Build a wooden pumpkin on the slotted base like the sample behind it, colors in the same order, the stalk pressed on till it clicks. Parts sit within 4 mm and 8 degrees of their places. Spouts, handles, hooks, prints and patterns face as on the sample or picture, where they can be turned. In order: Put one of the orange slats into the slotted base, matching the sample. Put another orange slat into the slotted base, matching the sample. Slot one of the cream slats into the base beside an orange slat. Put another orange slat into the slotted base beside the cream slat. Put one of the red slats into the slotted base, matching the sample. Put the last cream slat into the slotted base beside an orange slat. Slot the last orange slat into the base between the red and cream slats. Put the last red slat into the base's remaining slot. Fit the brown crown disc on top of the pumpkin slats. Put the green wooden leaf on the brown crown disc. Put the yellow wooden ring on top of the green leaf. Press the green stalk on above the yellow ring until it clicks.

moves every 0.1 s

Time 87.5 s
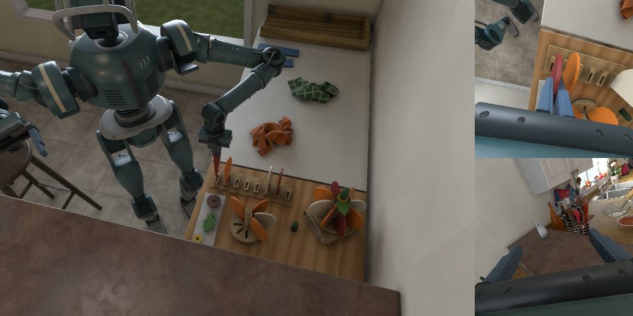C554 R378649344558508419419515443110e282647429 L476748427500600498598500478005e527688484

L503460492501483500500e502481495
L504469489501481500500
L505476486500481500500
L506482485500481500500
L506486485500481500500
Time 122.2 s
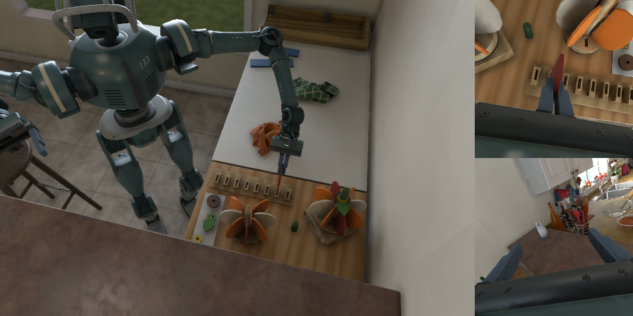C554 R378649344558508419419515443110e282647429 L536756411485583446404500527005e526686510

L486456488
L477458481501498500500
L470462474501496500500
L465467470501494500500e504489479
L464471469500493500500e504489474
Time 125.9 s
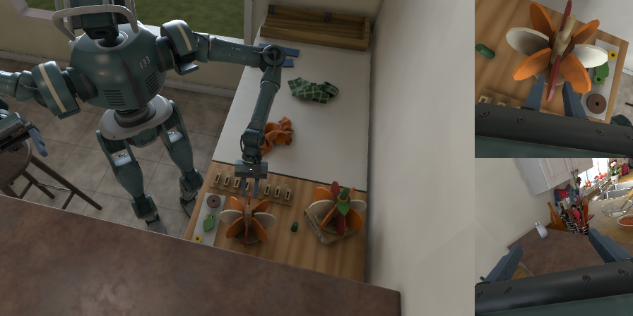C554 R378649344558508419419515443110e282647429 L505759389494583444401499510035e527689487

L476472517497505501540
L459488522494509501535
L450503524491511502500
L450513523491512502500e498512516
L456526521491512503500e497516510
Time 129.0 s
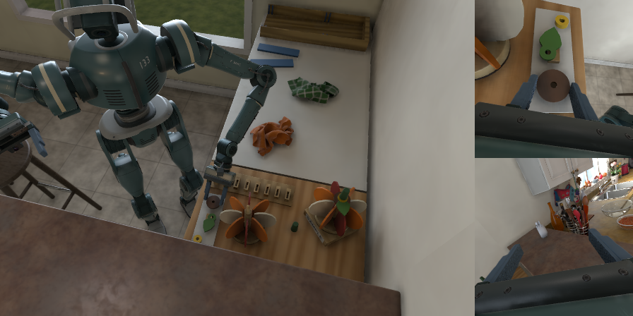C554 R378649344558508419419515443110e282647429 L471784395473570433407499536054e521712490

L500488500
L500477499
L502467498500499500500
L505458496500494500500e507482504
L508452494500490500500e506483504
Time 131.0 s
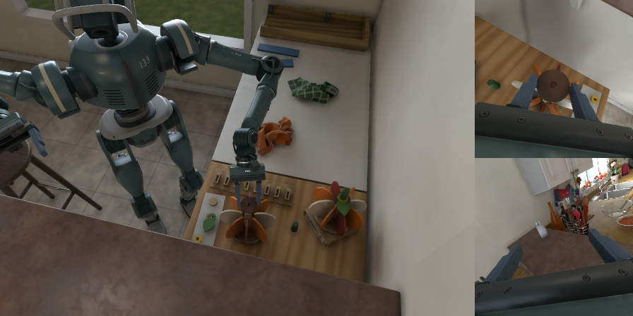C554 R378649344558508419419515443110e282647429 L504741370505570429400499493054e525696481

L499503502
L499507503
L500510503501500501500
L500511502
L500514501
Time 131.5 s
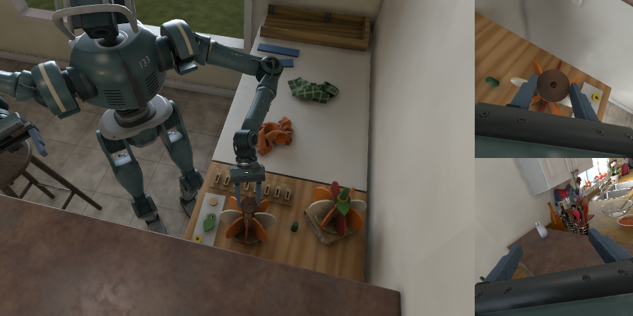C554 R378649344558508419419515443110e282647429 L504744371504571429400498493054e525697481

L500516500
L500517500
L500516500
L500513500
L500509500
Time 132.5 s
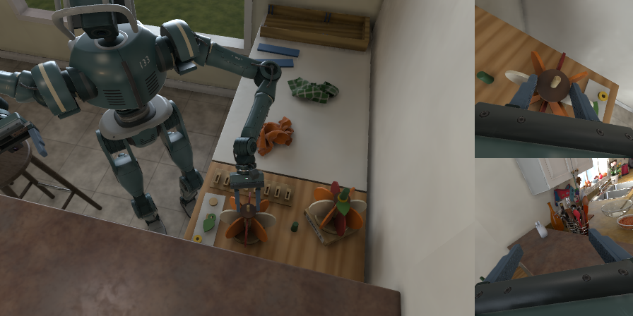C554 R378649344558508419419515443110e282647429 L504754371504570429400498493060e524702481

hold
hold
L500497501
L500492503
L493488508500500500478
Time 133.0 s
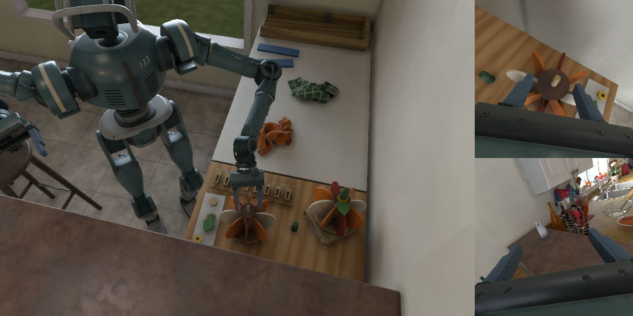C554 R378649344558508419419515443110e282647429 L504752372504570429400499493066e524701482

L480488513501501500500e503493506
L466493517503502500500
L456498519505503500500
L451508520506504500500
L452518519506505500500
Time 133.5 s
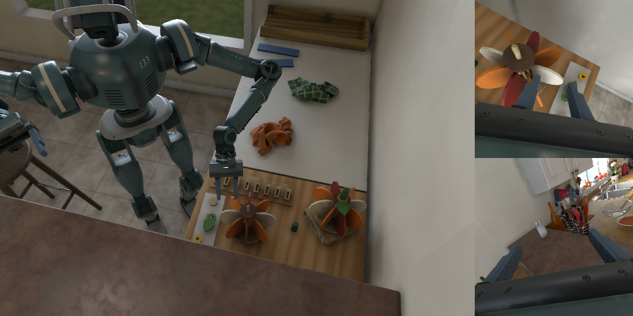C554 R378649344558508419419515443110e282647429 L484751381501575434400499498045e524701482

L458530517507505500500e493514487
L468540513507505500500e492516488
L480545508505504500500e491519491
L490545503e491520496
L496536498501501500500
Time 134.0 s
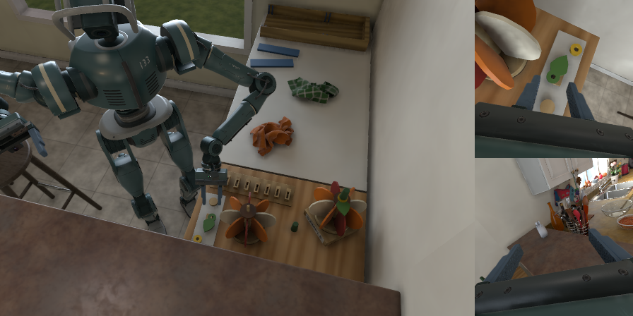C554 R378648344558508419419515443110e282647429 L471772386497580441400499504045e519710477

L499523495
L500511494
hold
hold
hold
L500503497
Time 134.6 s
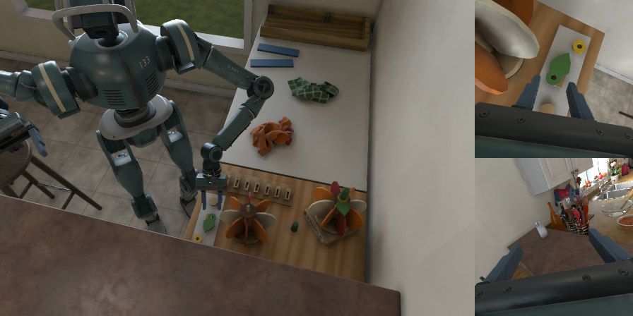C554 R378649344558508419419515443110e282647429 L471777384497581441400499504045e517713475

L499508494
L499514490
L499517488500500501500
L499514489
L500509493499500500460
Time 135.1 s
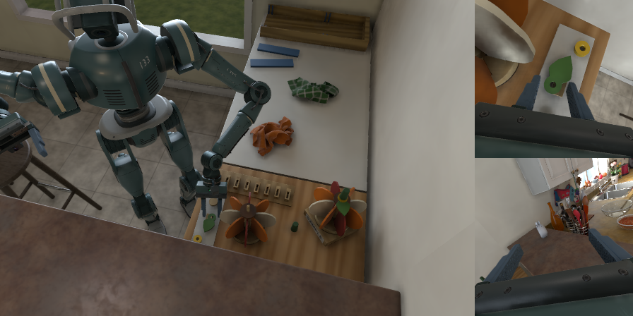C554 R378649344558508419419515443110e282647429 L471783379496581441400498504045e514717471

L500505496499500500460
L500503498500500500460
L500501499500500500466
hold
hold
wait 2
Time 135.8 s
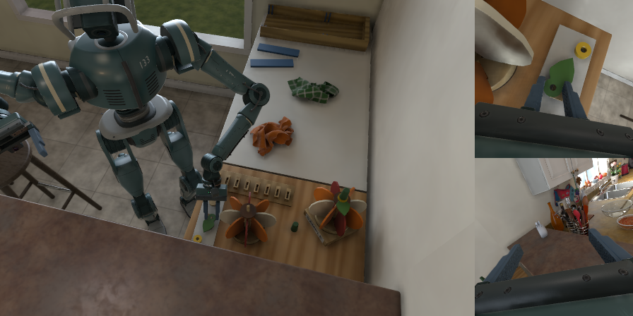C554 R378649344558508419419515443110e282647429 L471784378496580440400498504030e514718471

L498496502
L497489503
L497476502
L497465501e509483498
L501456500e511477497
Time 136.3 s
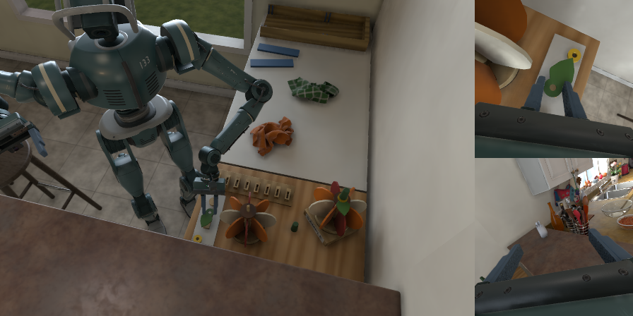C554 R378649344558508419419515443110e282647429 L469773379496580440400499504030e516714471

L506451498501498500500e511475498
L513449496500493500500e509477499
L519451494500489500500e507479498
L529457492500487500500e507480499
L537463490500487500500
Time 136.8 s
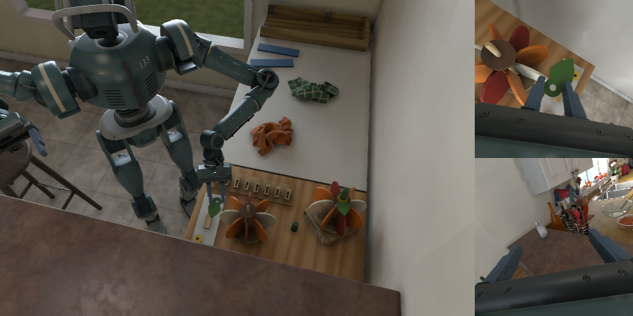C554 R378649344558508419419515443110e282647429 L480748377506580441401499488030e521702470

L543472488499489500500
L547479487499492500500
L545488487
L539493488500499499500
L528499492
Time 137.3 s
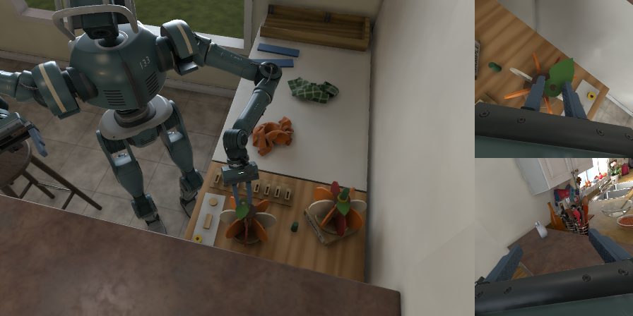C554 R378649344558508419419515443110e282647429 L502740370512580441402499479030e523696473

L516502496
L507503498
hold
hold
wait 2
L499502501500498500500
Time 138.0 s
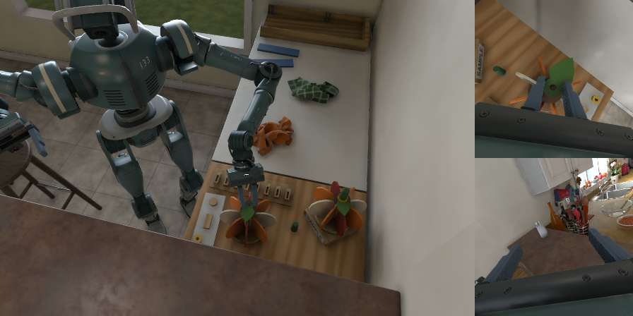C554 R378649344558508419419515443110e282647429 L505741369512580441402499479030e523696473

L498504501500496501500
L498507501501496501500
L499508501501497500500
L500511501
L500513500
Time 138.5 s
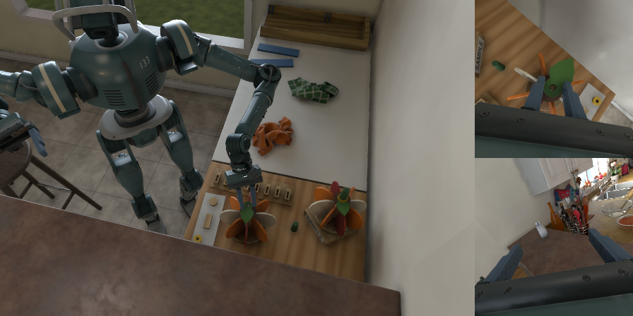C554 R378649344558508419419515443110e282647429 L504745370515580442404499474030e522698472

L500515500
L500515500
L500512500
L500509500e500500500
hold
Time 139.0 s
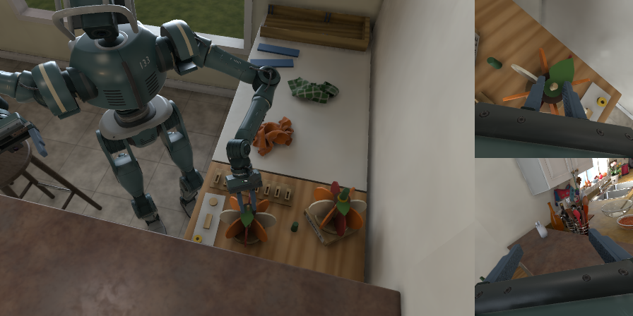C554 R378649344558508419419515443110e282647429 L504751370514580442403499474030e522701472

hold
hold
L500500500500500500513
hold
hold
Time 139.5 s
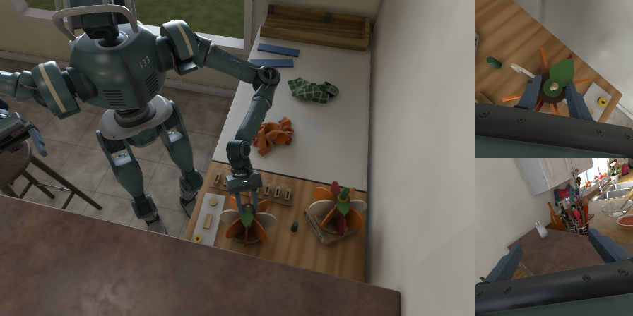C554 R378649344558508419419515443110e282647429 L504752370514580442403499474043e522700472

hold
L499497501
L499493503
L498484504500500500507
L496474504
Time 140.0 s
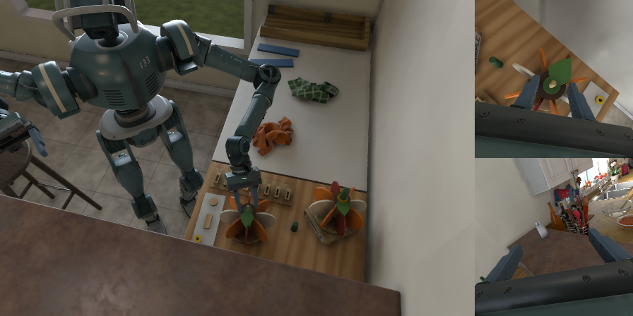C554 R378649344558508419419515443110e282647429 L503747371514580442403499474050e522699473

L485475502500501500500
L467487498500503500500
L454502494500505500500
L452514493500507500500
L453522493500508500500
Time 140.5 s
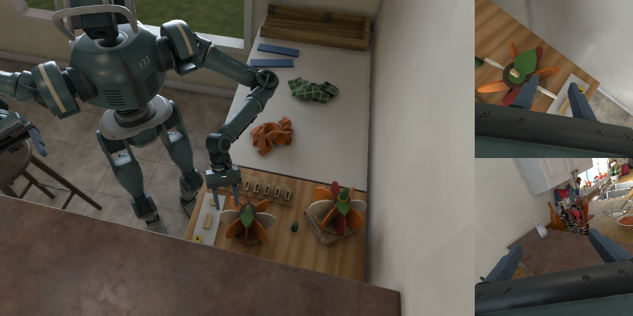C554 R378649344558508419419515443110e282647429 L484745369510580441402499482050e520700467

L455525494500509500500e487513480
L457528494500509500500e486513481
L460532494500509500500
L465537495500508500500
L471541496500508500500
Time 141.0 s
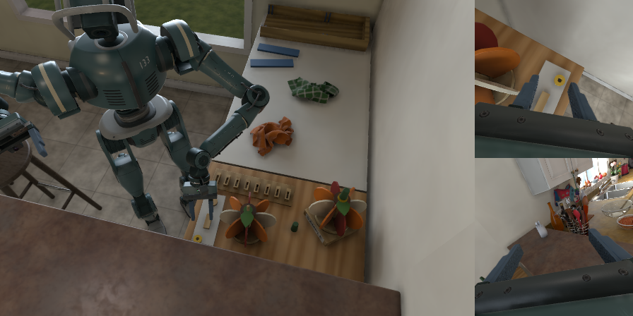C554 R378649344558508419419515443110e282647429 L463762366501580440400499497050e512709457

L480541497500506500500
L489539497
L496531496500502500500
L499520495500501500500
L500509495
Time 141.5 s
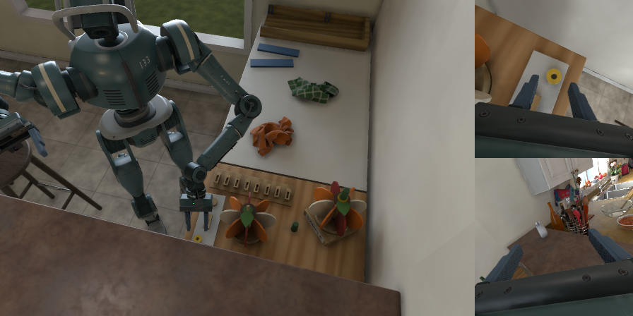C554 R378649344558508419419515443110e282647429 L459778364498580441400499502050e506717455

L500503497
hold
hold
L500503497
L499508494
L499514490e492503492
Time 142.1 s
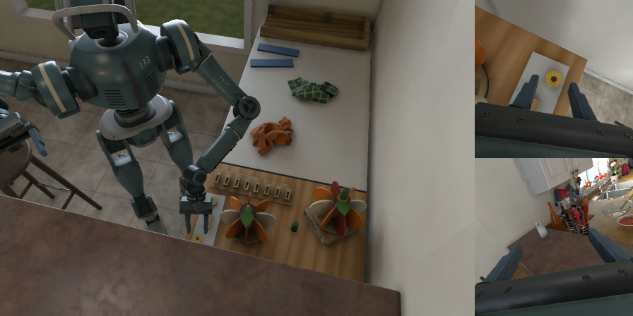C554 R378649344558508419419515443110e282647429 L459780362498580441400499502050e504718454

L499517488e490503491
L499513489
L499509494500500500460
L500505497500500500460
L501503498500500500460
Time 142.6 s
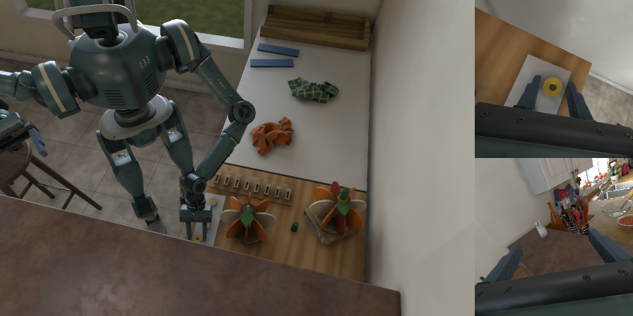C554 R378649344558508419419515443110e282647429 L458786358498581441400499502038e500720451

L500501499500500500462
hold
hold
L500501500
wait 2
L500495500
L500488500
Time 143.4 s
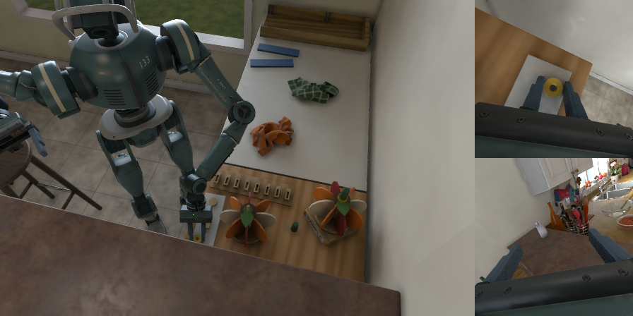C554 R378649344558508419419515443110e282647429 L458786358498581441400499502032e500720450

L501474499499499500500
L503464500500498500500
L509455502500494500500
L516452504500490500500e515478501
L524452505500487500500
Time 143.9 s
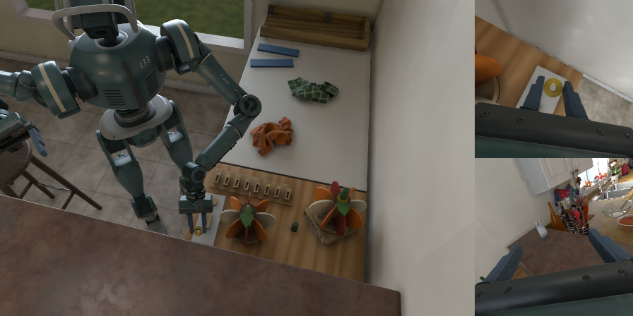C554 R378649344558508419419515443110e282647429 L462767359503580440400499494032e506712451

L530455507500486500500
L536459509500486500500
L540462510500486500500
L543466511501486500500
L545469511501486500500
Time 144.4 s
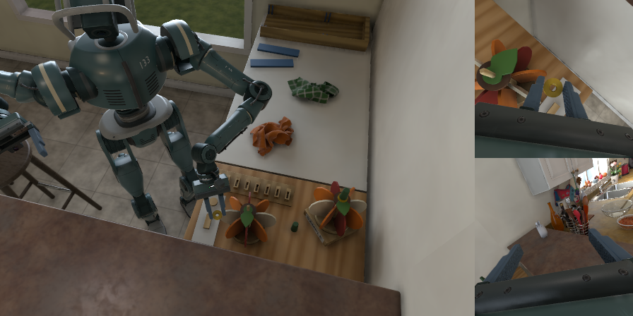C554 R378649344558508419419515443110e282647429 L481745364517580443405499469032e515702457

L546472512500490500500
L546477512500494500500e516483523
L541489511
L533503509
L519512505
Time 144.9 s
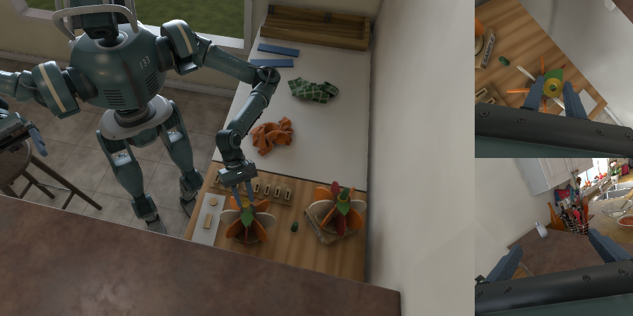C554 R378649344558508419419515443110e282647429 L503737369523581445409499459032e521696468

L507513501
L500509500500500499500
hold
hold
hold
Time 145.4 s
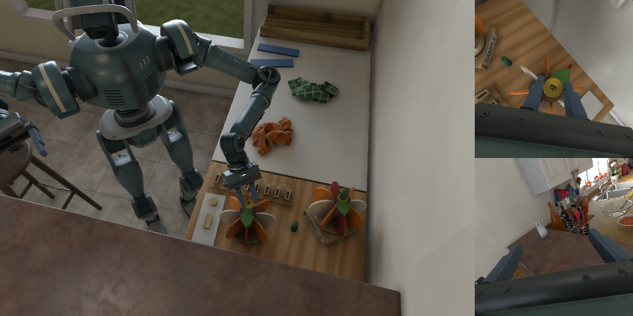C554 R378649344558508419419515443110e282647429 L505741370524580445409499459032e521698469

L499503500499500500500
L499506500497500500500
L499510500
L500512500
L500515500
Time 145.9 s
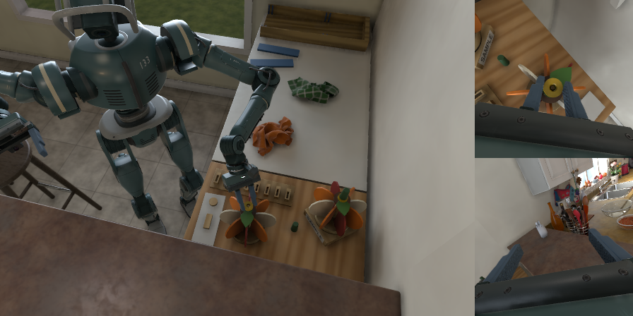C554 R378649344558508419419515443110e282647429 L505745370524579443409498459032e521700470

L500516500
L500514501
L500509500
L500504500
hold
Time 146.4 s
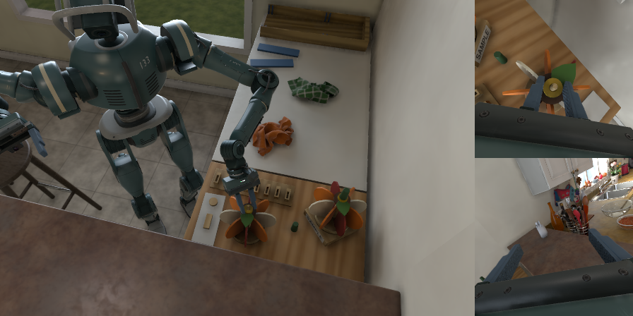C554 R378649344558508419419515443110e282647429 L504750370524579443409498459032e521703471

hold
hold
L500500500500500500513
hold
hold
hold
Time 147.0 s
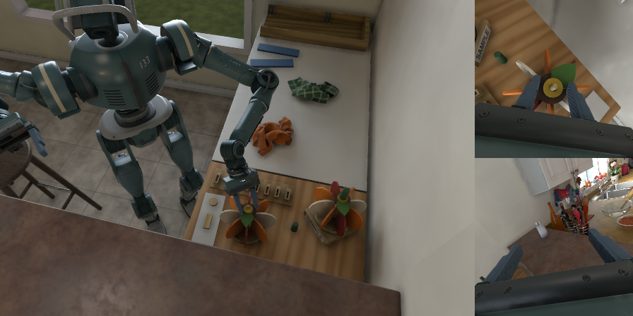C554 R378649344558508419419515443110e282647429 L504750370524579443409498459045e521703471

L500497501
L499492503
L501483505500500500493
L507473506
L522474507
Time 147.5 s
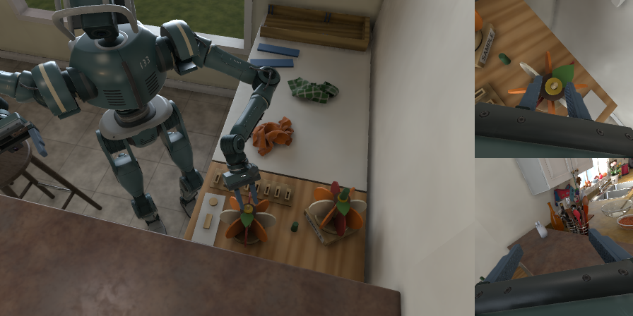C554 R378649344558508419419515443110e282647429 L505743372524579443409498459038e522700472

L539487508500502500500e509485520
L551501509501503500500
L554510509501503500500
L551517508501503500500
L548525508501503500500
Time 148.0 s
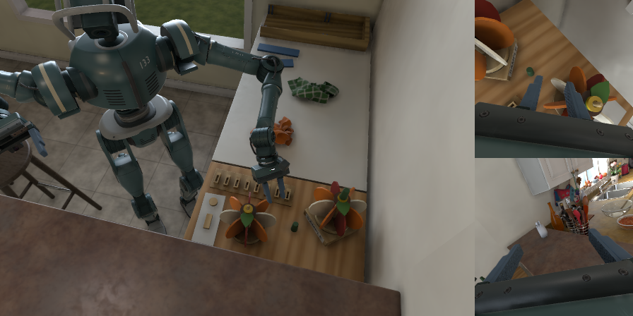C554 R378649344558508419419515443110e282647429 L530744376521580443407499464038e525696482

L541535507501503500500
L532543506500503500500
L521547503500502500500
L512546501
L505537497
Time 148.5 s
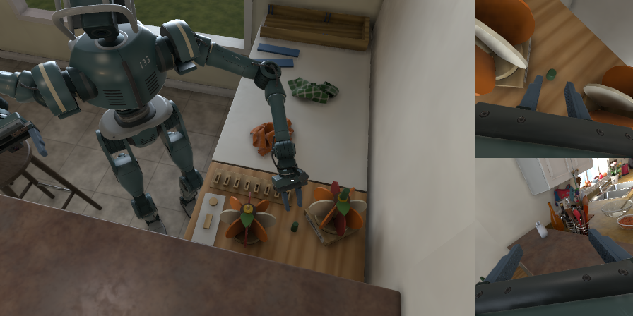C554 R378649344558508419419515443110e282647429 L545766378518580443405499467038e523703481

L503524495500500499500
L501511494
L500504497
L500500499500500500500
hold
hold
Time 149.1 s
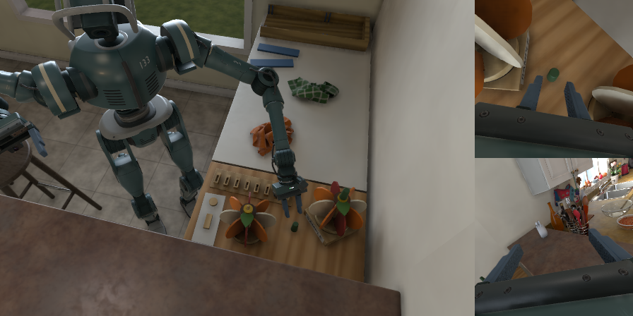C554 R378649344558508419419515443110e282647429 L546772376519580443405499468038e521706478

L502505497
L503511493
L504519487
L505523484
L504520486
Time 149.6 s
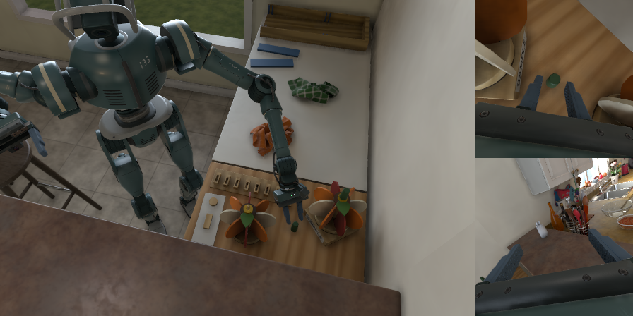C554 R378649344558508419419515443110e282647429 L547779371519580443405499468038e518710471

L503513491500500500462
L502507496
L501504498
L501502499
hold
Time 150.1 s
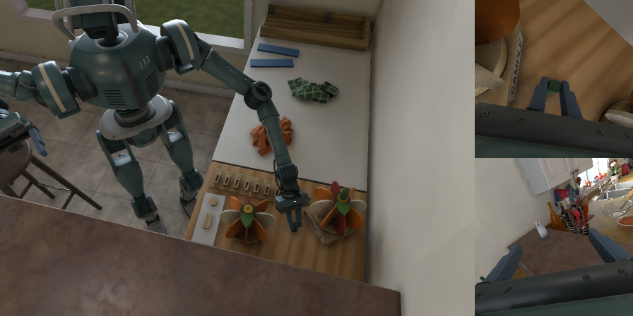C554 R378649344558508419419515443110e282647429 L548783368519580443405499468021e515712466

hold
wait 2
L500495500
L500486500
L499472499
L497461500e513479510
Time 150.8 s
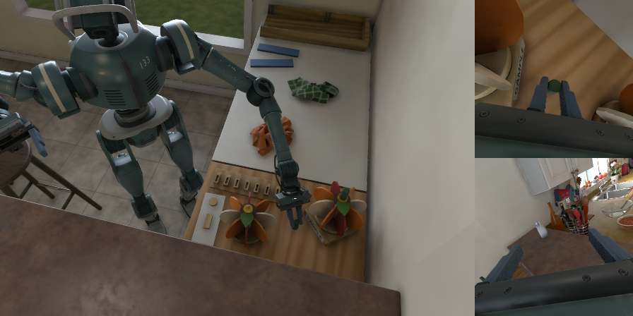C554 R378649344558508419419515443110e282647429 L548775368519580443405499467021e517710468

L492452500
L485448500
L477449500500498501500
L470453500500496501500
L462460500500494500500
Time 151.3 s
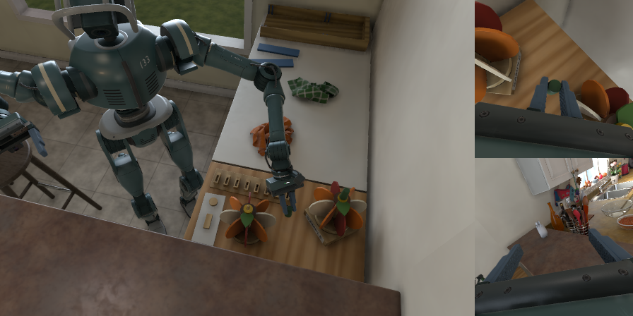C554 R378649344558508419419515443110e282647429 L537750369521580444407499464021e523698474

L457465500500494500500
L453470501500496500500
L451475501
L452482501
L457487500e497495487
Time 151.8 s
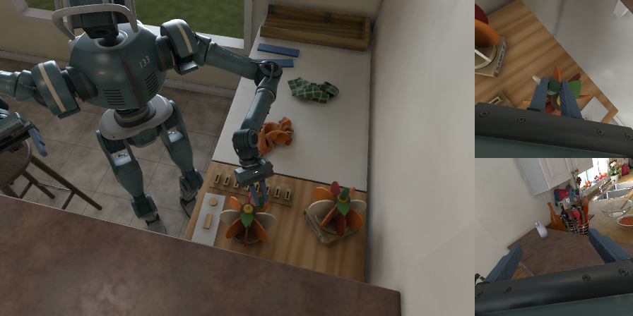C554 R378649344558508419419515443110e282647429 L512736370524580445409499459021e523694472

L468495500
L481501500
L492503500
L498501500
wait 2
L499503500500499500500
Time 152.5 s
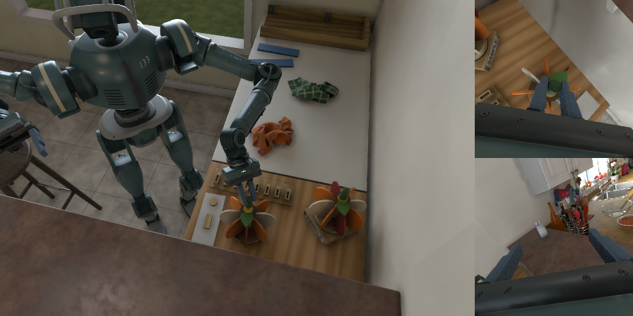C554 R378649344558508419419515443110e282647429 L505736370523580445409499460021e522694469

L499506501
L499508501500500499500
L500509501
L499511500
L500512500
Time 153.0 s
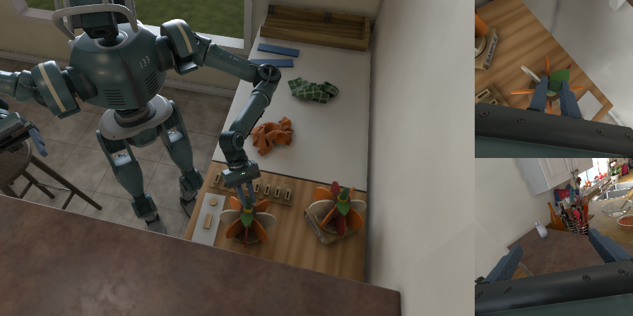C554 R378649344558508419419515443110e282647429 L504740370524580445409500459021e522696469

L500512500
L500512500
L500511500
L500513500
L500518500
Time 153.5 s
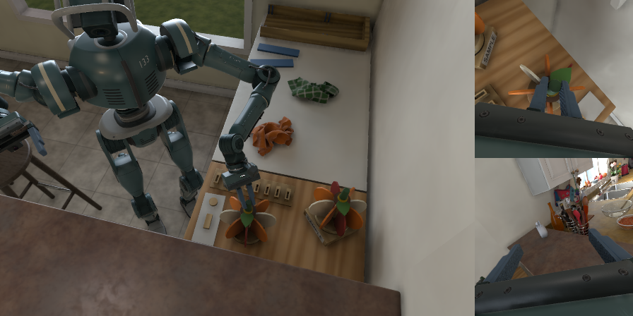C554 R377648345558508419419515443110e282647429 L504743370525579444409499459020e522698470

L500522500502500501500
L500525500
L500527500
L500528500
hold
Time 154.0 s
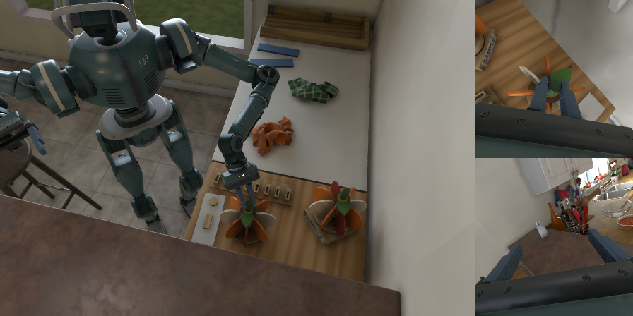C554 R377648345558508419419515443110e282647429 L504743370526577442409499459020e521699470

hold
L500522500
L500515500
L500509500
L499503500
L499501500
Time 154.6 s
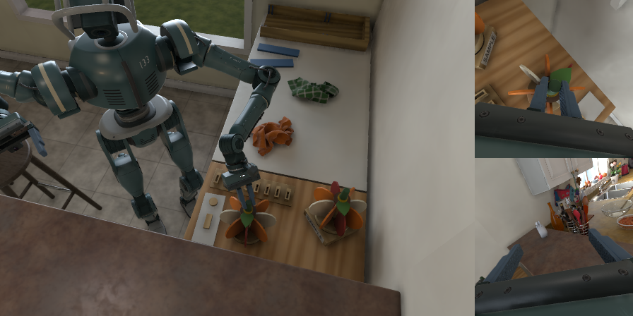C554 R377649344558508419419515443110e282647429 L505743370525579444409499459020e522698470

L499499499
L499498499
hold
hold
L499498500500500500513
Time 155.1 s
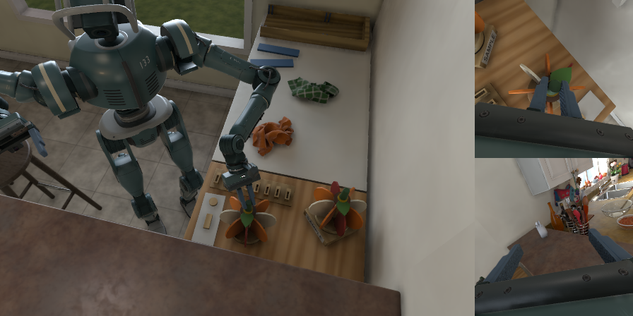C554 R378648344558508419419515443110e282647429 L505743370524580445409500459021e521698469

hold
hold
hold
L501498501
L499494503
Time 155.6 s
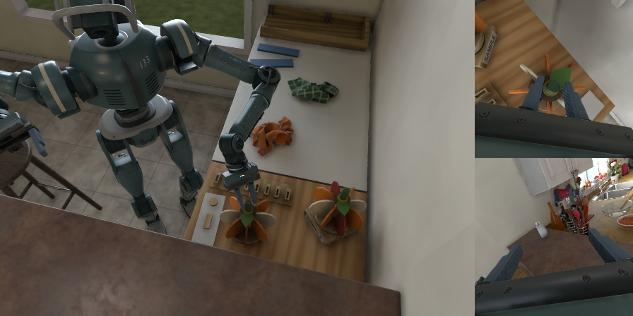C554 R378649344558508419419515443110e282647429 L504742370524580445409500459034e521697469

L497486506
L495477511e505487506
L491472520500500500540
L486472531500500500540
L485475535500500500540
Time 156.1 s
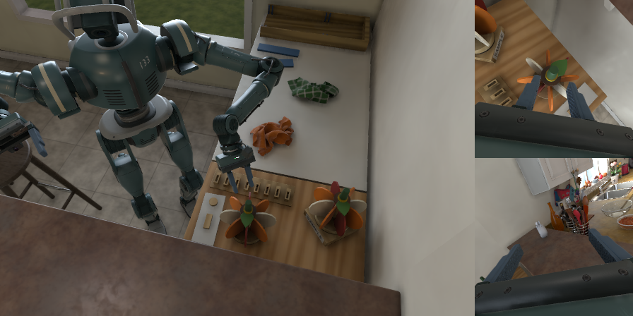C554 R378649344558508419419515443110e282647429 L500729381524580445409500459049e524692474

L486479533500500500535
L489484525
L493489516
L496494508
hold
